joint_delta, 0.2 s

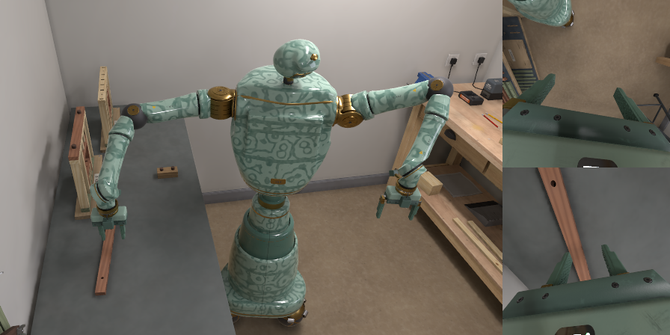R joints 90 75 -117 72 119 -71 5, 396 -589 914, -1 1 -100, -15 99 1, 56. L joints -17 124 -16 126 111 -47 46, 310 422 1007, 0 0 -100, 1 100 0, 110. Torso joints 402. Base. Camera 1429 -171 2021, -80 4 -60, 0 100 7

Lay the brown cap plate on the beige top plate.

R485484511439529494453500 B500500500
